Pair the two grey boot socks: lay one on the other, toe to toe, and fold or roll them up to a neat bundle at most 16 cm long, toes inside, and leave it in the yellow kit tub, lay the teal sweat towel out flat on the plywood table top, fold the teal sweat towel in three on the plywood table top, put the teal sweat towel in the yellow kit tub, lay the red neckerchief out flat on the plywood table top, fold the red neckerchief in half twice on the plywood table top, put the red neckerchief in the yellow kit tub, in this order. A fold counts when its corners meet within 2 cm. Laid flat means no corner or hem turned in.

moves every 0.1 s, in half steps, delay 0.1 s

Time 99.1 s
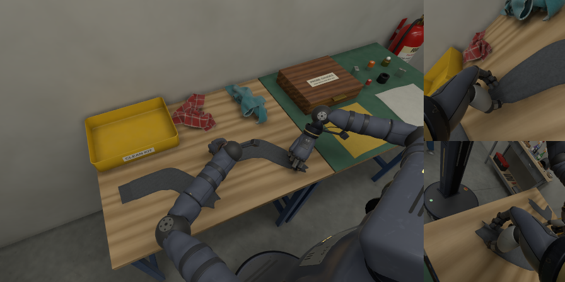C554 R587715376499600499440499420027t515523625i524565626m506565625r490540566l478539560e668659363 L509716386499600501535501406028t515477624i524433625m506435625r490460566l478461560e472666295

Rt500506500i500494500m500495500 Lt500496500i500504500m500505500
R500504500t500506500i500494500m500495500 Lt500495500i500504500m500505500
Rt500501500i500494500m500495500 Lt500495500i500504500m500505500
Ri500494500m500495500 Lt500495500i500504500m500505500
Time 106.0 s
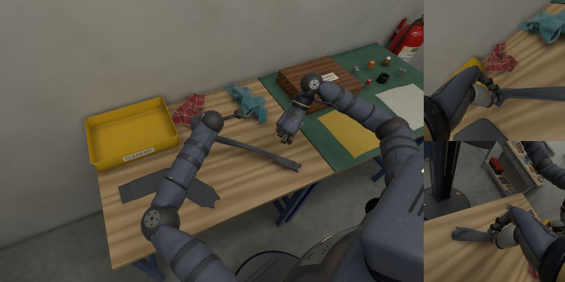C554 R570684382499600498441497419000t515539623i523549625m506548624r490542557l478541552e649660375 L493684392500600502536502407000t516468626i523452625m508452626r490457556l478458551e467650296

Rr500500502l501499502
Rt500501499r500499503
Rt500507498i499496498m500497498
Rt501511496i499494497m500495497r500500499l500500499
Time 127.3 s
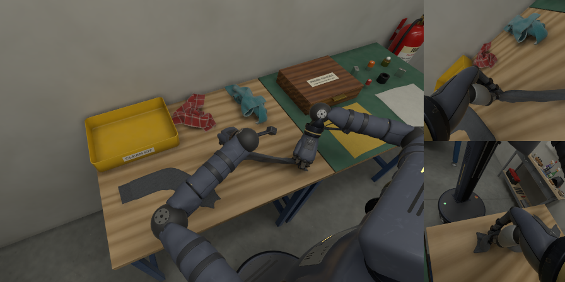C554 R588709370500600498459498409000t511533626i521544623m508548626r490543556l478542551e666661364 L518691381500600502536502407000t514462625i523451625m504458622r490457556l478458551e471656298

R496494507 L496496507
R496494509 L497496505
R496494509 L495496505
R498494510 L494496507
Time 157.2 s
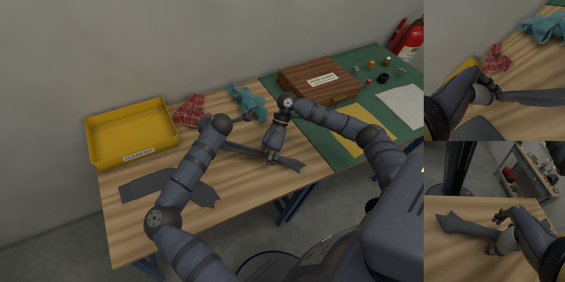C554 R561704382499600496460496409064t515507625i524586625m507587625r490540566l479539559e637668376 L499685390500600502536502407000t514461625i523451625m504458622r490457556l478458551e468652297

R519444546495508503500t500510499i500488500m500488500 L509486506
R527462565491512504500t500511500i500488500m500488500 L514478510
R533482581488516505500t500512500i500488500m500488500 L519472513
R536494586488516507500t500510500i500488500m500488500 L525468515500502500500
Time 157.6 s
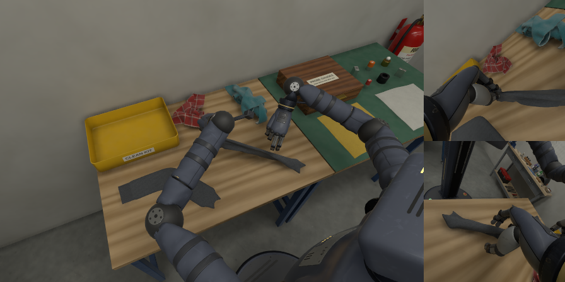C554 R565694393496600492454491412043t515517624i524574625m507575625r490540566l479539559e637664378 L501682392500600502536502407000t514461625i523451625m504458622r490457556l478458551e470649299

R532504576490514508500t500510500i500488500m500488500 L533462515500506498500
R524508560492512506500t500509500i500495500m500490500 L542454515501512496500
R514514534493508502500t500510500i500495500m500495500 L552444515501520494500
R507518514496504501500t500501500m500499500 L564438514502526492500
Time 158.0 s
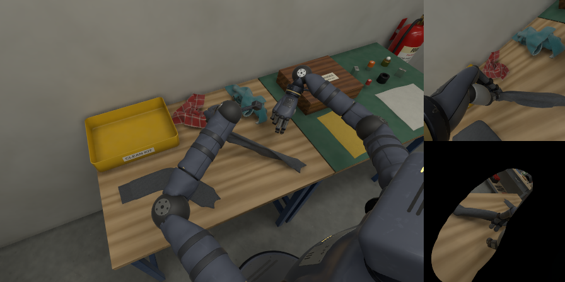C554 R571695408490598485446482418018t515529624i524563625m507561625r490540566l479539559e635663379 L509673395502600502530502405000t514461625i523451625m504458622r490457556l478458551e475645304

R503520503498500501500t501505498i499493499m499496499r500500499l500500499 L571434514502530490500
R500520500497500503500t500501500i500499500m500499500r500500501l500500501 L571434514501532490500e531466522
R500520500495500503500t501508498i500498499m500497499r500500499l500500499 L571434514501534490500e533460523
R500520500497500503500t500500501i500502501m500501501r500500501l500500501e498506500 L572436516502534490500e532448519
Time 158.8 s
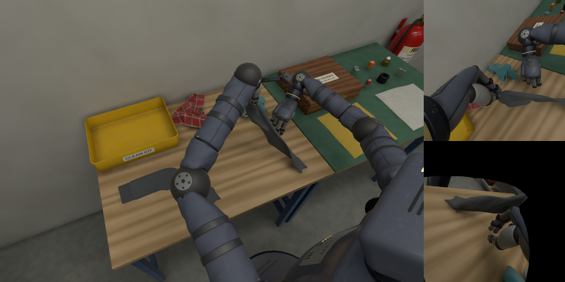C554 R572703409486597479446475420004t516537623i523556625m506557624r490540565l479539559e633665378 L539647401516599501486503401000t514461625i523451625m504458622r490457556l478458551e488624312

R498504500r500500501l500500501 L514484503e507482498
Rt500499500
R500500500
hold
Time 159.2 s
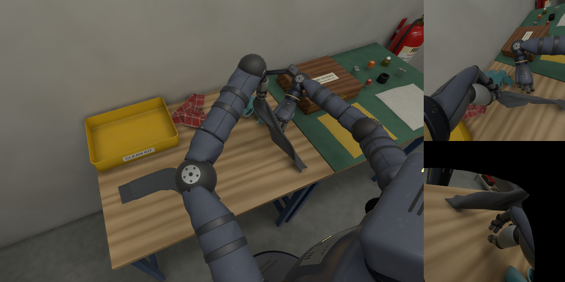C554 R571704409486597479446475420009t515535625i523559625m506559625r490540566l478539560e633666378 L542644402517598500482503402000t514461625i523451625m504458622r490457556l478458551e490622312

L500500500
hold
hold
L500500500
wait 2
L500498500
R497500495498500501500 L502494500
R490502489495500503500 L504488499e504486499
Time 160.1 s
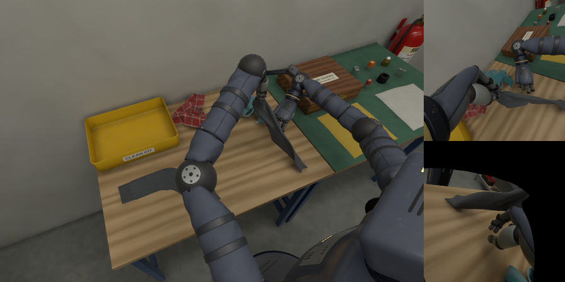C554 R572704409486597479446475420010t515535624i523559625m506559625r490540566l478539560e633666378 L542644402517598500482503402000t514461625i523451625m504458622r490457556l478458551e490621312

R482506481490500506500 L508478500e511472499
R472510470485500511500 L512468501e517462498
R465512460480500513500 L514464502e521460499
R464514456478500515500 L512468501e517470498
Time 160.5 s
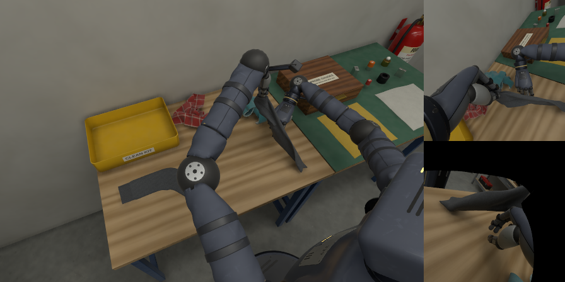C554 R567705404480593471448465422010t515535624i523559625m506559625r490540566l478539560e631670377 L544639403517598500482503402000t514461625i523451625m504458622r490457556l478458551e493615312

R464514454475500518500 L508478502e511482497
R465514452472500520500 Le507486498
R465512452473500518500 L498498501
R465508452475500518500 L495498503e501490496
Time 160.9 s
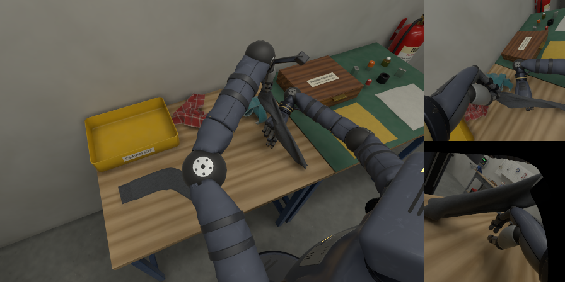C554 R559708393469583454454444431010t515535624i523559625m506559625r490540566l478539560e629677373 L545636403517599500482503402000t514461625i523451625m504458622r490457556l478458551e495611311

R465506450475500516500 L497500505e505488497
R466504448478500515500 L496500507e507490498
R469502451480500513500 L494506507e504496501
R473502454480500513500 L492510508500502498500
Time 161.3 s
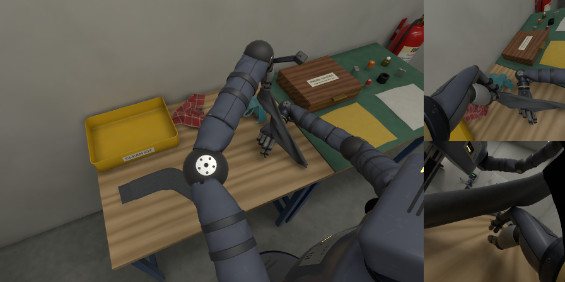C554 R551709382460570440461428442010t515535624i523559625m506559625r490540566l478539560e627685369 L545636404517598500482503402000t514461625i523451625m504458622r490457556l478458551e496610311

R479500462485500511500 L490520508499502496500e496510501
R488500472490500506500 L487534509498502493500e491520502
R500496484495500503500 L483546510498504491500e484534504
R509496490 L482556512499506489500e482544506
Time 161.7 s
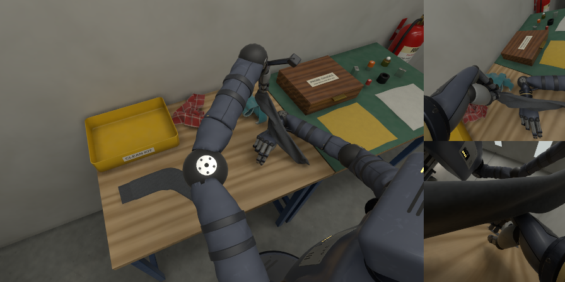C554 R548708375456561434466421450010t515535624i523559625m506559625r490540566l478539560e628689366 L543642406521598499480503402000t514461625i523451625m504458622r490457556l478458551e494614312

R512496493 L482562512499506489500e484546506
R512496493 L482562512497506489500
R513496491 L483562510497504489500
R513496491 L483562508499504489500
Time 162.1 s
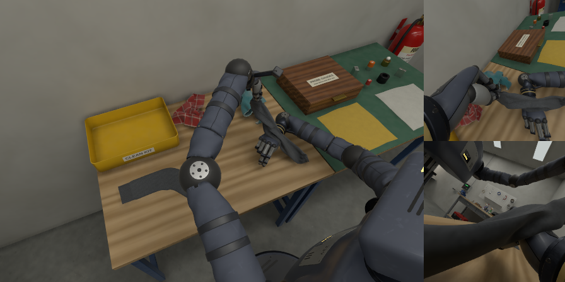C554 R550707373456561434466420450010t515535624i523559625m506559625r490540566l478539560e631689365 L539655409529596496476503403000t514461625i523451625m504458622r490457556l478458551e492624313

R513494491 L486562507498504491500
R513494491 L493562504498504491500
R515494489 L500562502498502493500
R518494488 L502562499500500494500
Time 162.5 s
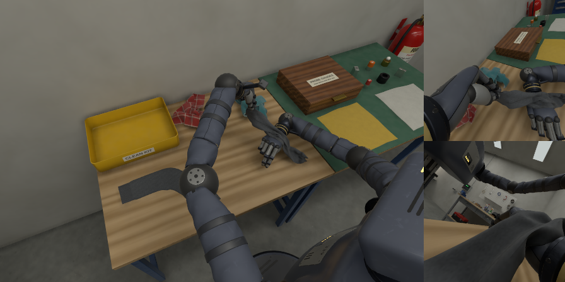C554 R553706371456561434466420450010t515535624i523559625m506559625r490540566l478539560e635689364 L537668410535593494474503404000t514461625i523451625m504458622r490457556l478458551e491634314

R518494488 L503562497500500494500e491532496
R516494487 L503564495499500496500e495534497
R515494489 L503562497499500496500e499536498
R515494489 L505560497497500495500
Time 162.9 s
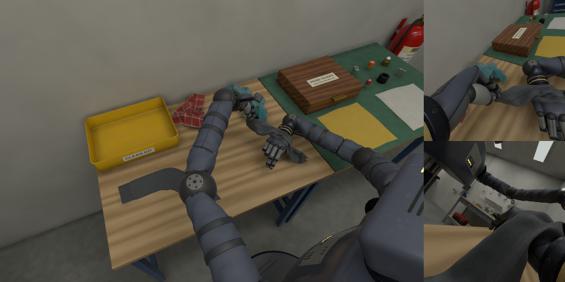C554 R556705368456561434466420450010t515535624i523559625m506559625r490540566l478539560e640688362 L538682409539592493474503404000t514461625i523451625m504458622r490457556l478458551e490642313

R513496491 L502550499497500495500
R510496494 L502534499
R505498495 L500520498
hold
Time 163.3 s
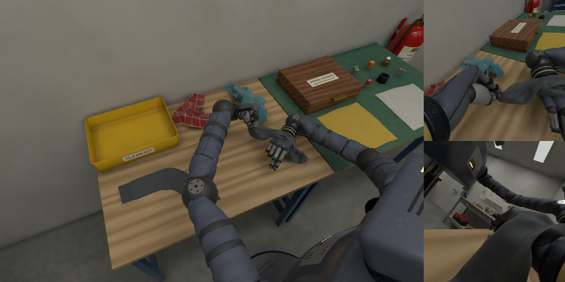C554 R559704367456561434466420450010t515535624i523559625m506559625r490540566l478539560e643688361 L539691409541591492474503404000t514461625i523451625m504458622r490457556l478458551e491647313

hold
hold
hold
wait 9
R502496499 L503502497
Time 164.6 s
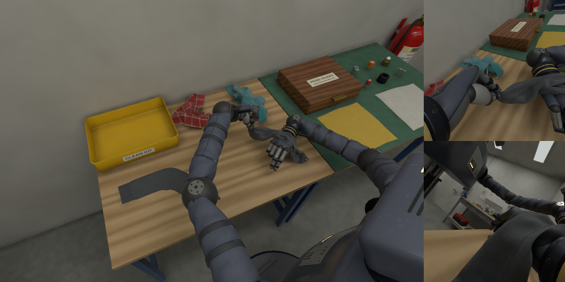C554 R559704367456560434466420450010t515535624i523559625m506559625r490540566l478539560e643688361 L538691409541591492474503404000t514461625i523451625m504458622r490457556l478458551e491647313

R505492497 L505506495
R505490495 L507508496
R505490495 L507508496
R505490497 L507506496
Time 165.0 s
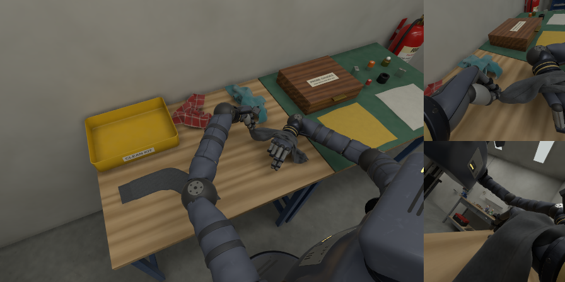C554 R560702366456561434466420450010t515535624i523559625m506559625r490540566l478539560e644688361 L540693408541591492474503404000t514461625i523451625m504458622r490457556l478458551e490648313

R505490497e510492502 L505506495
R503488497e510492502 L505504495
R503488497e508494502 L505502495
R505488497e508496500 L505500495
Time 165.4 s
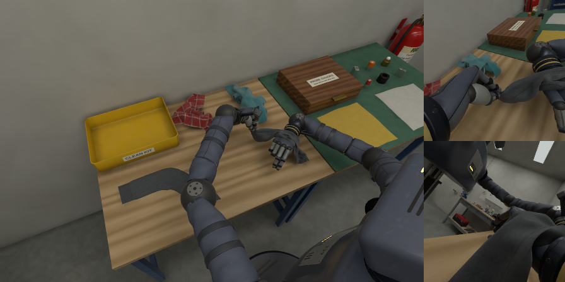C554 R561700365456561434466420450010t515535624i523559625m506559625r490540566l478539560e646686362 L541694407541591492474503404000t514461625i523451625m504458622r490457556l478458551e490649312

R505490497e508496500 L503498497
R503490497e506496500 L503498497
R503488497 L505498495
R503488497 L505500495
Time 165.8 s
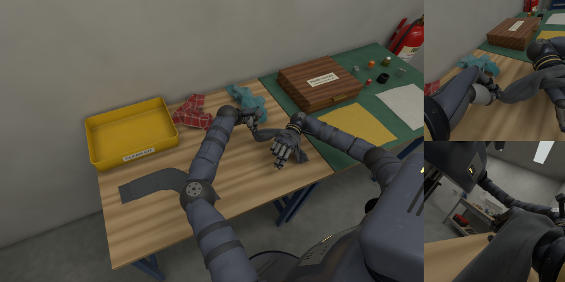C554 R562698365456560434466420450010t515535624i523559625m506559625r490540566l478539560e648685361 L542694406541591492474503404000t514461625i523451625m504458622r490457556l478458551e489648312

R505490497 L505500495
R505490497 L505500495500500498500
R503488497 L505498497
R503488497 L505498497
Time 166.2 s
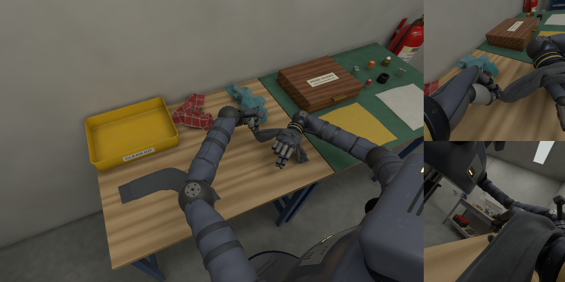C554 R563696364456561434466420450010t515535624i523559625m506559625r490540566l478539560e649685361 L543694406542591492474503403000t514461625i523451625m504458622r490457556l478458551e488649312

R503488497 L505498495
R505490497 L505500495
R505490497 L505500497
R503488497 L505500497
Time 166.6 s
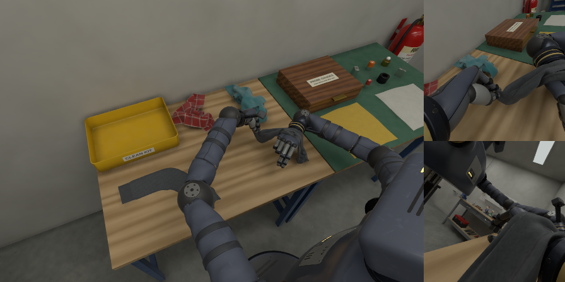C554 R563693364456560434466420450010t515535624i523559625m506559625r490540566l478539560e650684361 L544693405542590492474503403000t514461625i523451625m504458622r490457556l478458551e488649311

R502488499 L505498495
R502488499 L503494497
R502488499 L503492497
R502488499 L503492497
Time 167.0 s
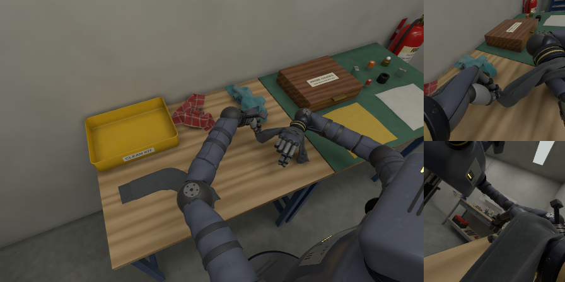C554 R564691363456560434466420450010t515535624i523559625m506559625r490540566l478539560e651683361 L545693404542590492474503403000t514461625i523451625m504458622r490457556l478458551e487648311

R502488499 L503492497
R500486498 L502490499
R500486498 L503490497
R502488499 L503492497
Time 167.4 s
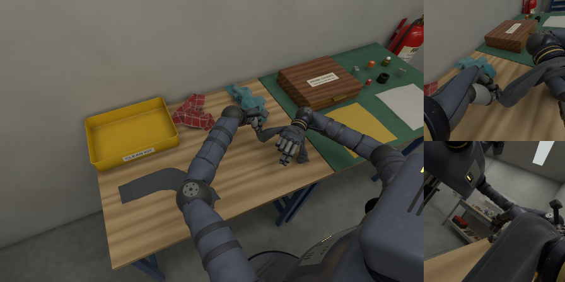C554 R564688363456560434467420450010t515535624i523559625m506559625r490540566l478539560e652682362 L546691404542590492474503403000t514461625i523451625m504458622r490457556l478458551e487647311

R502488499 L503492497
R502488499 L505492497
R502486499 L503492497
R503486497 L503492497
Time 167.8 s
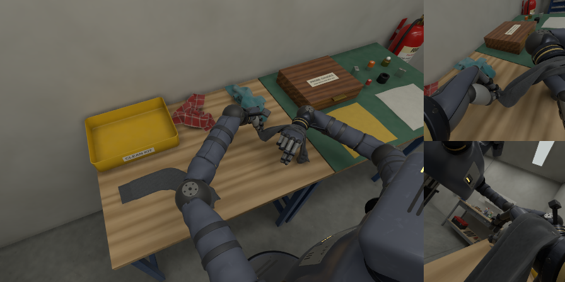C554 R565686363455560433467420450010t515535624i523559625m506559625r490540566l478539560e652682362 L547689403542591492474503404000t514461625i523451625m504458622r490457556l478458551e487646311

R503488497 L503490497
R502488499 L503492497
R502486499 L503492497
R502486499 L503492497e498484501
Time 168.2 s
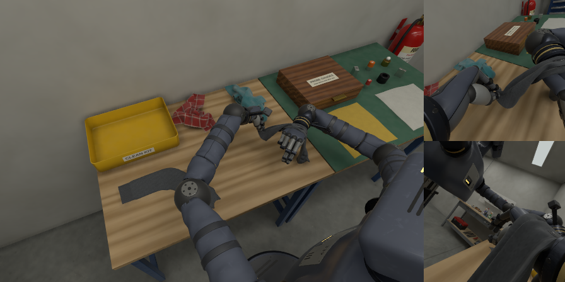C554 R565684362455560433467420451010t515535624i523559625m506559625r490540566l478539560e653681362 L548687403542590492474503403000t514461625i523451625m504458622r490457556l478458551e486645311

R502486499e507488504 L503490497e500486502
R502486499e507486506 L503490497
R502486499e505488503 L503492497
R500486498e503492503 L503492497
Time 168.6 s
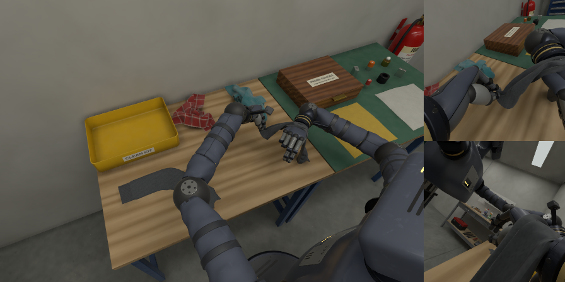C554 R566681362455559433467419451010t515535624i523559625m506559625r490540566l478539560e654679362 L548686402542590492474503403000t514461625i523451625m504458622r490457556l478458551e486643311

R502484499 L503490497
R502486499 L503492497
hold
hold
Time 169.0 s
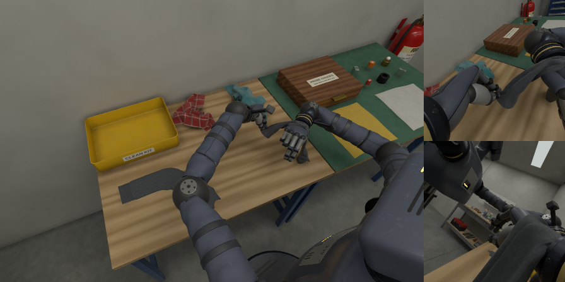C554 R566679362455559433467419451010t515535624i523559625m506559625r490540566l478539560e655679362 L549684402542590492474503403000t514461625i523451625m504458622r490457556l478458551e486642311

hold
R500496500 L500498500
R500490500 L500496500
R500486500
R500484500 L499496498
R502484500 L499494498
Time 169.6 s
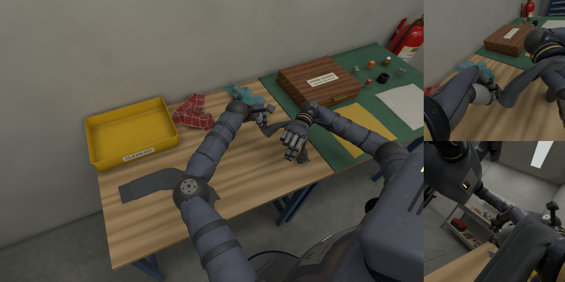C554 R566678362455559433467419451010t515535624i523559625m506559625r490540566l478539560e654679363 L549684402542590492474503403000t514461625i523451625m504458622r490457556l478458551e486642311

R502484500 L498494500
R500484500 L498494500
R500484500 L500494498
R502484500 L500494498
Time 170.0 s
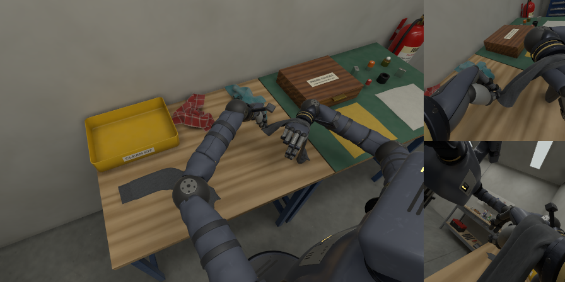C554 R566676362455558432468419452010t515535624i523559625m506559625r490540566l478539560e654678363 L549682402542590492474503403000t514461625i523451625m504458622r490457556l478458551e486641311

R502482499 L499494498
R502482499 L499492498
R500482500 L499492498
R500486500 L500492498
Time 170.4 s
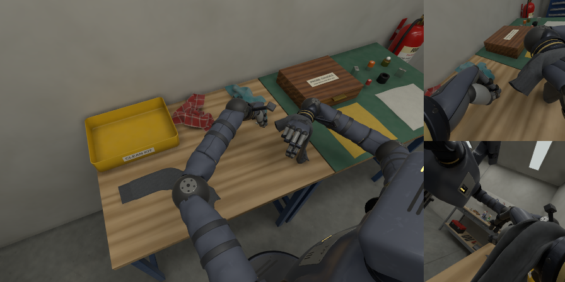C554 R566672362455558432468419452010t515535624i523559625m506559625r490540566l478539560e655677364 L549681402542591492474503403000t514458624i523453624m504457623r490457556l478458551e485640311

R500490500 L500492500
R500490500 L502492500
R500490500 L502492500t502489496i500502499m502497500r500500501l501501501
R500488498500500500500 L500492498r500500502l501501502
